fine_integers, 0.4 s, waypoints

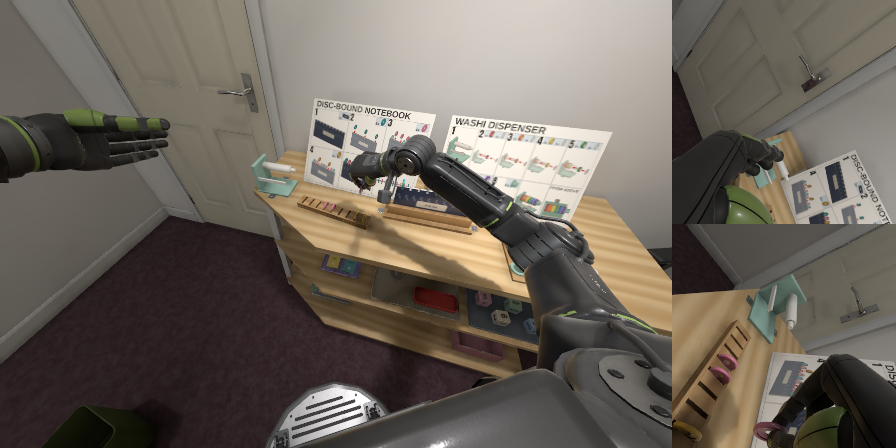R 608 -225 137, 40 -17 -90, 65 74 15, 0, tips 15 40 124, 16 54 125, 7 44 65, -9 40 57, -21 40 52. L 522 172 389, 39 -90 -20, -83 -43 34, 96, tips 15 12 123, 21 -106 124, 4 -106 125, -13 -107 122, -28 -104 102. Base. Camera 100 -19 545, 66 -17 -73, -24 -97 0
60781,-22495,13712,9917,25024,-122,0,1474,4021,12375,1642,5378,12504,678,4374,6511,-935,4044,5739,-2101,3982,5224,52204,17170,38875,17727,-7547,11383,9600,1503,1196,12309,2112,-10564,12424,397,-10617,12530,-1257,-10691,12154,-2815,-10437,10222,0,0,0

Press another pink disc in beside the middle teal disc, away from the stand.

58040,-31390,17727,9545,25858,150,42,1819,6436,11277,2049,3065,11307,678,4474,6311,-1035,4144,5639,-2101,4082,5124,52198,17123,38894,17746,-7551,11375,9600,1503,1195,12310,2112,-10563,12425,397,-10616,12531,-1257,-10692,12153,-2815,-10436,10223,-3,2,1
